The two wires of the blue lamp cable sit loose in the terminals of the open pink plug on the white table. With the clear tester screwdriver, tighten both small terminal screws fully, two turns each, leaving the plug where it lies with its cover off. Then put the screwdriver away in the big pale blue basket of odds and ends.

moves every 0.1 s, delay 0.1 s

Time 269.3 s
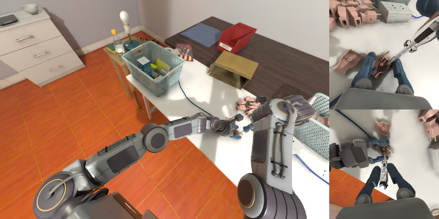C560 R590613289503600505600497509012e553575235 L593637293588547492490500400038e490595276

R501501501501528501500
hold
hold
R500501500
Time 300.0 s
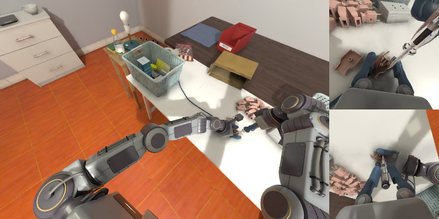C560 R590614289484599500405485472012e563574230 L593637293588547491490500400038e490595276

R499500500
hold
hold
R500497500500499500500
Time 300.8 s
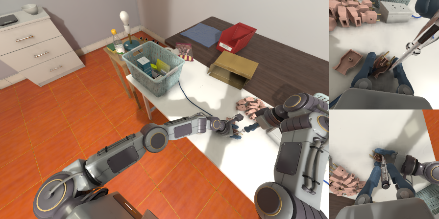C560 R590613289484599500406485470012e563576231 L593637293588547492490500400038e490595276

R502499500500490492500
R501499500500490492500
R501500500500490493500
R501501500500492494500
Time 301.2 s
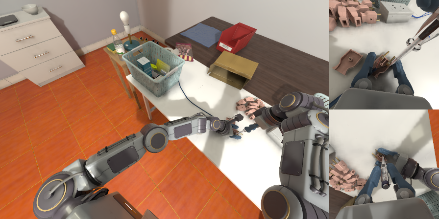C560 R590612289493600498409493460012e562570229 L593637293588547492490500400038e490595276

R501502500500494496500
hold
R500501499500499499500
hold
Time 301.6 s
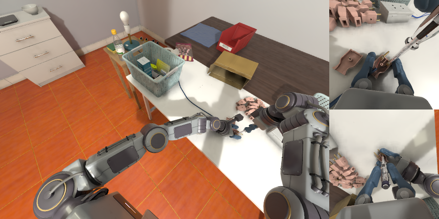C560 R590613289498600498412498453012e560567229 L593637293588547492490500400038e490595276

hold
hold
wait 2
R500501501
R500503501
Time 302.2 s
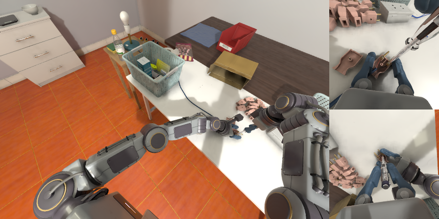C560 R590613289499600498412498453012e560566229 L593637293588547492490500400038e490595276

R500503501500496500500
R500502500500492500500
R500500500500497500500
R500500500500504500500
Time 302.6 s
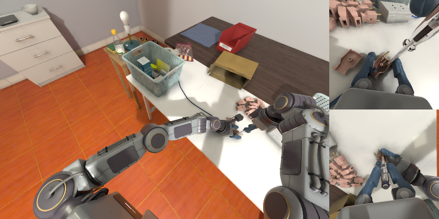C560 R590614289499600498414498448012e560567229 L593637293588547492490500400038e490595276

R500500500500503500500
R501500500500497500500
R501501500
R500501500500499500500
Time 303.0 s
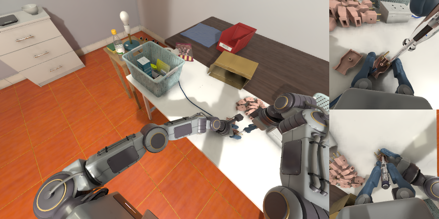C560 R591614289499600498414498449012e560567229 L593637293588547492490500400038e490595276

R499501500500502500500
hold
hold
hold
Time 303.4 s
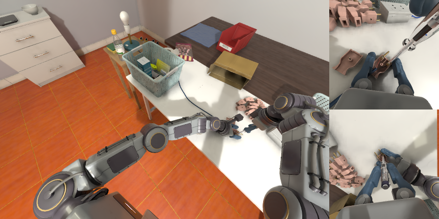C560 R591614289499600498414498450012e560567229 L593637293588547492490500400038e490595276

R500501500500504501500
R499502499500508501500
R499502499500514502500
R498502499499518503500
R498503499499521504500
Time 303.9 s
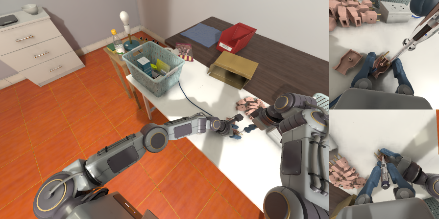C560 R591614289498600498410498457012e560567229 L593637293588547491490500400038e490595276

R498503499499522505500
R498504499500522505500
R497504499500522505500
R497504499500519504500
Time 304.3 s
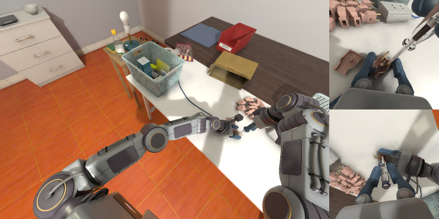C560 R590614289494600499402494480012e560568229 L593637293588547491490500401038e489595276

R497504499500515503500
R498504499500510502500
R498504499
hold
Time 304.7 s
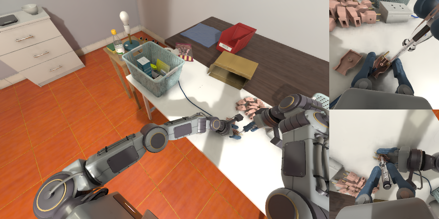C560 R590614289491600501400491498013e561566229 L593637293588547491490500401038e489595276

hold
hold
R498504499500500503500
R497504499500499505500
R497504499500497507500
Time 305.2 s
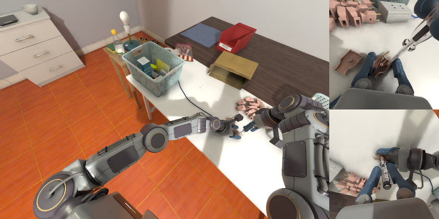C560 R590614289491600502400491500013e561566228 L593637293588547491490500401038e489595276

R496504499500496508500
R497504498501496508500
R496504498501497507500
R496504498500498506500
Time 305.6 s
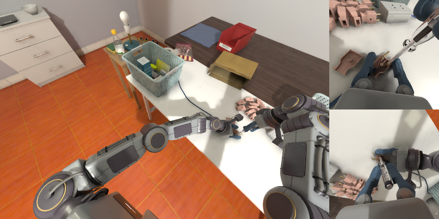C560 R590614289484599502401484496013e563571229 L593637293588547491490500401038e489595276

hold
hold
hold
hold
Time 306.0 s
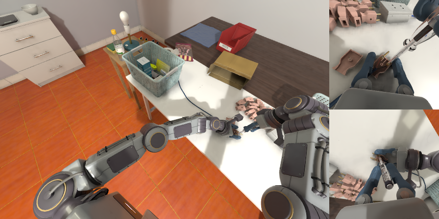C560 R590614289482598502402482495013e563573229 L593637293588547491490500401038e489595276

R495504499499491502500
R494504498499483501500e496524508
R493505497499477501500e494522507
R493505496499478501500e496509504
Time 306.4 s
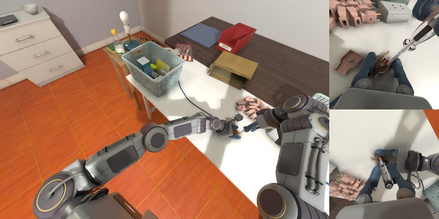C560 R590614289483599500402483487013e563576230 L593637293588547491490500400038e489595276

R495504497499492503500e498503500
R496504499500510505500e501486496
R496504500501530507500
R496504500501543508500
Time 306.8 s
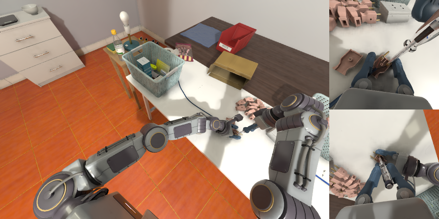C560 R590614289484599499404484476013e562578231 L593637293588547491490500400038e489595276

R496504500501551508500
R496504500501553508500
R495504500501547507500
R495504499500537506500
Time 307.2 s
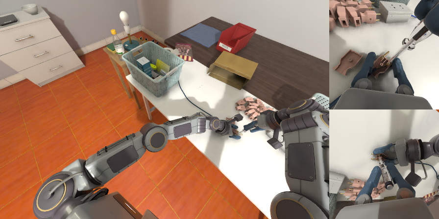C560 R590614290481597512406478528013e563565227 L593637293588547491489500401038e489595276

R495503499500522506500
R495503500
hold
R496503501500501503500
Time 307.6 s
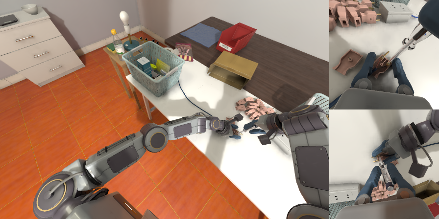C560 R590614289483597519421475557013e564561224 L593637293588547491490500401038e489595276

hold
hold
R496503500500494501500
R496502500499487499500
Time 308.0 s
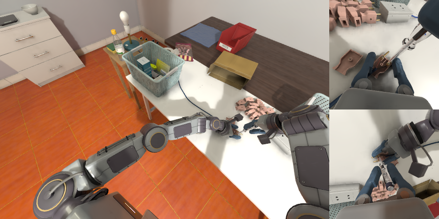C560 R590614289483597519422475558013e564561224 L593637293588547491490500401038e489595276

R498500500498478496500
R500498499497473493500
R500499499497474493500
R500500499498479494500
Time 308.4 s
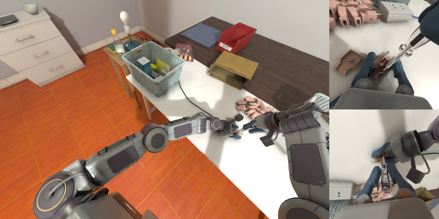C560 R589615289483598513411479540013e562563226 L593637293588547492490500400038e490595276

R500500500499487497500
hold
R500500500500498499500
hold
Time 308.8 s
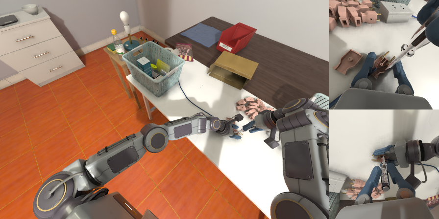C560 R589614289485599508404484522013e561564228 L593637293588547492490500400038e490595276

hold
hold
R500495500
R500491500500498500500
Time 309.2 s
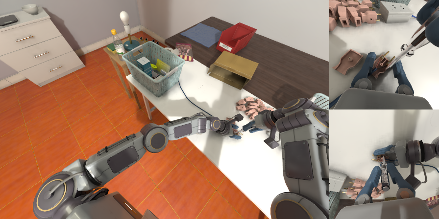C560 R589614289486599508404485522013e561564227 L593637293588547492490500400038e490595276

R500492500501489499500
R501496500502478497500
R502499500503462494500
R503500500504450492500
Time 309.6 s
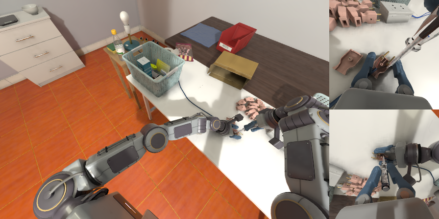C560 R590612289487599507401487506013e560563227 L593637293588547492490500400038e490595276

R503500501504442491500
R503500501504439491500
R504500502503438491500
R504500502503438491500
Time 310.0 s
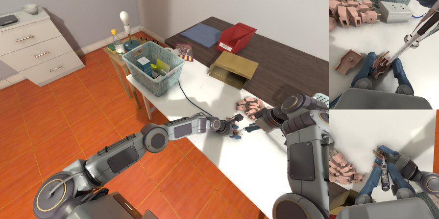C560 R591612290494600505419498441013e560562227 L593637293588547492490500400038e490595276

R504501503502438491500
R503501503501437491500e500506503
R502501504499437491500
R502500504499437491500
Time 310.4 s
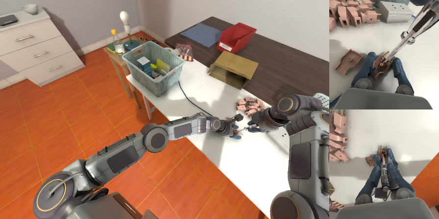C560 R592612291501600505481505402013e561564228 L593637293588547492490500400038e490595276

R503500504498438493500
R504501504498438494500
R505502504498438495500
R504502504498439496500
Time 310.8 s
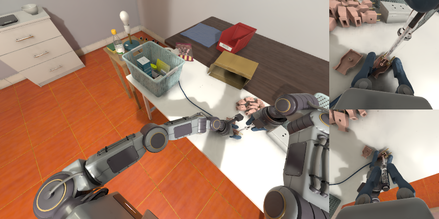C560 R593612292506600506554502416013e562570229 L593637293588547492490500400038e490595276

R503502504498447497500
R502501503499459498500
R502501502499475498500
hold
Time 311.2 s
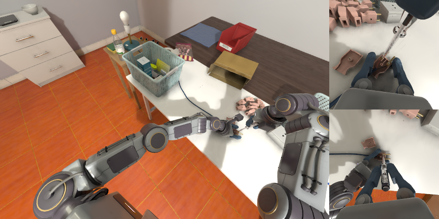C560 R594613293506600507592498461013e563575230 L593637293588547492490500400038e490595276

R500500500
hold
hold
hold
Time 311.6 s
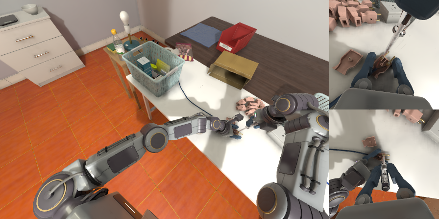C560 R594613293506600507594497466013e563576230 L593637293588547492490500400038e490595276

hold
R500502500500499500500
R500503500500497500500
R500503501500493500500
R500502501500491500500
R500501501500497500500
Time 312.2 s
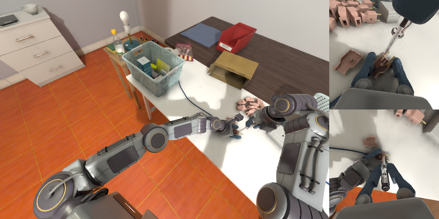C560 R594613294506600508596497471013e564576230 L593637293588547492490500400038e490595276

R500501500500504500500
R501501500500503500500
R500501500500497500500
R500502500500496500500
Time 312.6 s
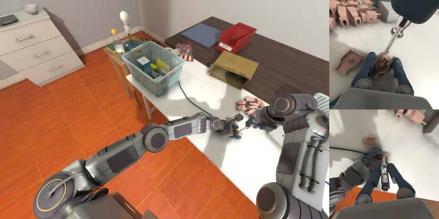C560 R594613294506600508596497471012e563576230 L593637293588547492490500400038e490595276

R500502500500499500500
R500502500500502500500
hold
hold
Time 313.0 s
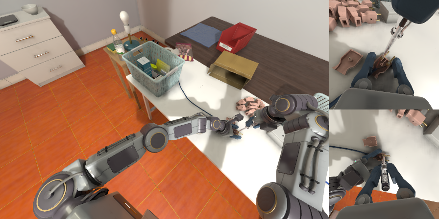C560 R594613294506600508596497472012e563576230 L593637293588547492490500400038e490595276

hold
R500502500500502500500
R500501500500503500500
R500501500500499500500
R500501500500494499500
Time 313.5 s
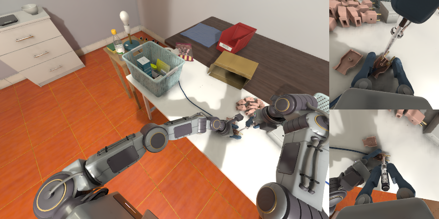C560 R594613294506600508595497470012e563576230 L593637293588547492490500400038e490595276

R501501500500498500500
R501501500500504500500
R501501500500503500500
R500501500500497499500
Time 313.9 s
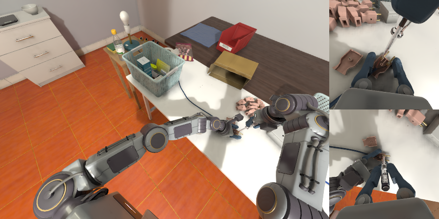C560 R595613294505600508595497470012e563576230 L593637293588547492490500400038e490595276

R500501500500496499500
R500501500500500500500
hold
hold
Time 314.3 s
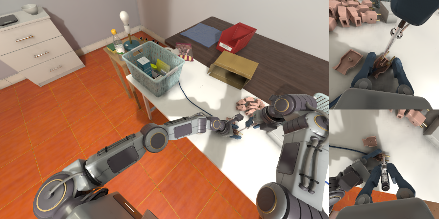C560 R595614294506600508596497472012e563576230 L593637293588547492490500400038e490595276

hold
R500501500501512500500
R501501499501525501500
R502501499502542502500
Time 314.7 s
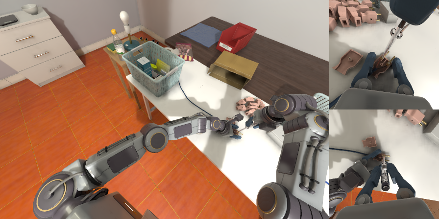C560 R595614294506600508594497465012e563576230 L593637293588547492490500400038e490595276

R502502498502553503500
R501502497502560504500
R501502497502563504500
R500502496502564504500
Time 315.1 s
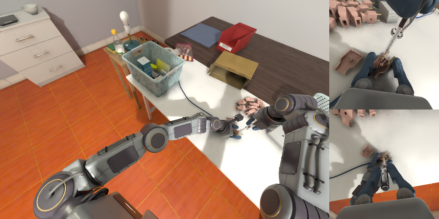C560 R595614293506600506556502417012e562572230 L593637293588547491490500400038e490595276

R499502496502564504500
R498502496502564504500
R497501496502564504500
R497501497502564504500
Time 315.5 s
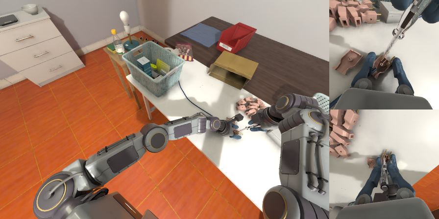C560 R595614292506600505482506402012e560567230 L593637293588547491490500400038e490595276

R496501498502564504500
R496501498502564504500
R496501499502564504500
R496501500502563504500
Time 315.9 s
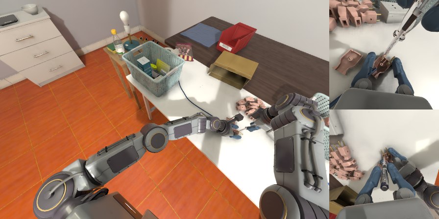C560 R594614291504600504419506442012e557566230 L593637293588547491490500400038e490595276

R496501501502563505500
R497501501503564504500
R497501501503564504500
R497501502503564504500
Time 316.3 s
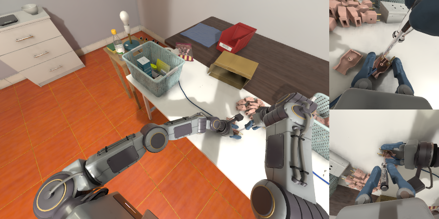C560 R593614291502600504401501515012e556569232 L593637293588547492490500400038e490595276

R497501503502562504500
R498501503502554504500
R499501503502543503500
R500501502501526502500e500502500
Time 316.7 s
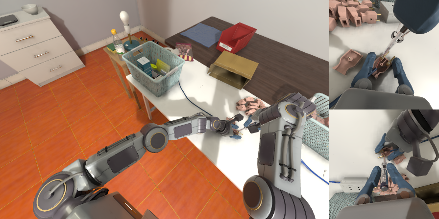C560 R592614292501600506434496575012e555574234 L593637293588547492490500400038e490595276

R500501501501512501500
hold
hold
R500501500500500500500
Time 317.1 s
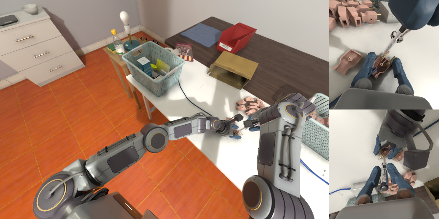C560 R592614292501600506448495585012e555574234 L593637293588547492490500400038e490595276

hold
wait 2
R500500501499493500500
R501499501498488499500
R501498501498488499500
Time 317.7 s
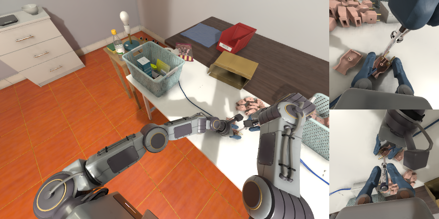C560 R592614292501600506447495585012e555574234 L593637293588547492490500400038e490595276

R501496500499489499500
R501497499499484499500
R501498499499474499500
R501499498499459498500
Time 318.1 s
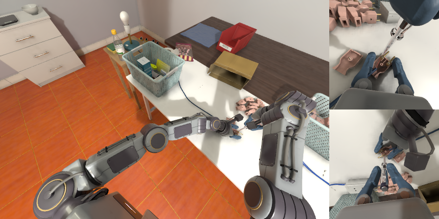C560 R592613293501600504435498576012e556574234 L593637293588547492490500400038e490595276

R502500498498448497500
R502500497498440496500
R502500498498438496500
R503499499498438497500
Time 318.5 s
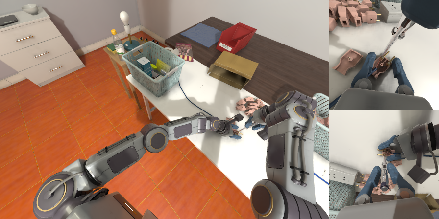C560 R593613292503600503405502530012e557569232 L593637293588547492490500400038e490595276

R503499499498438497500
R503500500498438496500
R503500500498438496500
R502500501498438496500e505503499
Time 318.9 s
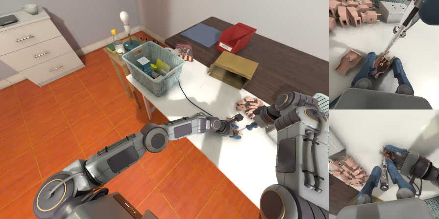C560 R594613292505600503410506456012e559566230 L593637293588547492490500400038e490595276

R502500501497437496500
R502500502498437496500
R501500502498438497500
R500500502498438497500
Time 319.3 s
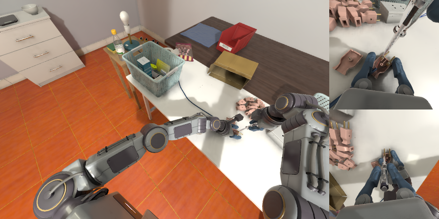C560 R595613292507600505465507407012e561568230 L593637293588547492490500400038e490595276

R500500502497438496500
R499500503498438496500
R499500503498441496500
R499501502499458498500e501501500
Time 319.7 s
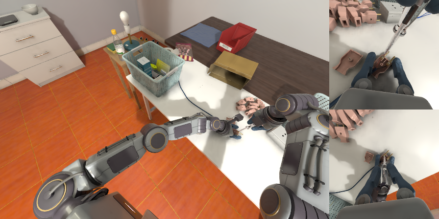C560 R595613293507600507538504407012e563574230 L593637293588547492490500400038e490595276

R500502501499478499500
hold
hold
hold
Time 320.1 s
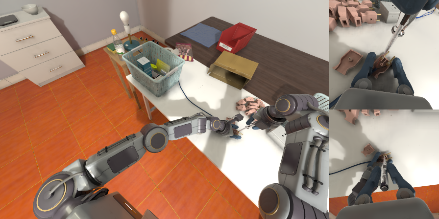C560 R595613294506599508569502427012e563574230 L593637293588547492490500400038e490595276

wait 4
R500501499500503500500
R500502500500505500500
R499502500500501500500
R499501501500495500500
